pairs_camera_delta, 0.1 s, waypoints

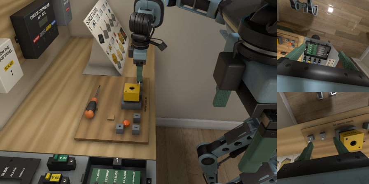R 6 -78 870, -2 78 62, -5 62 -78, 68. L 137 51 307, -2 79 62, -1 62 -79, 110. Base. Camera 578, 2 -79 -62

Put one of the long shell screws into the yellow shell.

R: position x=+1 y=+3 z=+2 rotation rx=-0.5 ry=+0.1 rz=-0.5 | base forward=-1 left=+0 turn_left=+0.0
